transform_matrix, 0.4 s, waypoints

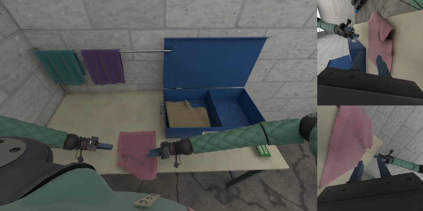R 391 176 106, -34 85 -39, -75 0 66, 40. L 344 410 104, 34 -85 -39, 4 43 -90, 38. Base. Head 20 49. Camera 133 33 859, 61 22 -76, 34 -94 0
right matrix: -0.566 -0.750 -0.343 0.391 -0.521 0.002 0.853 0.176 -0.639 0.662 -0.392 0.106; gripper: 0.040
left matrix: -0.939 0.037 0.343 0.344 -0.294 0.432 -0.852 0.410 -0.179 -0.901 -0.395 0.104; gripper: 0.038
base: 0.000 0.000 0.000
head: 0.351 0.851

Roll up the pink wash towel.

right matrix: 0.072 -0.936 -0.343 0.392 -0.395 -0.343 0.852 0.181 -0.916 0.075 -0.394 0.107
left matrix: -0.650 0.679 0.341 0.348 0.090 0.514 -0.853 0.411 -0.755 -0.523 -0.395 0.105
